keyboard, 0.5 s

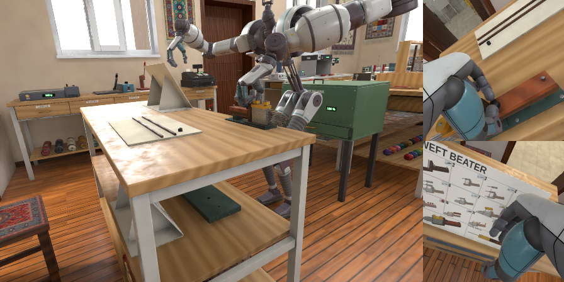R -209 -60 1673, 31 95 -4, -87 27 -41, 50, tips 21 23 153, 30 93 155, 6 93 155. L 146 147 944, 0 100 1, 85 -1 52, 1, tips 24 -43 133, 27 -75 135, 9 -55 84. Camera 1034, -1 29 96, 100 4 0

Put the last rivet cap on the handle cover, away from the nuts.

L> z7 thumb 0 5 0 index -1 -4 0 middle 0 1 8
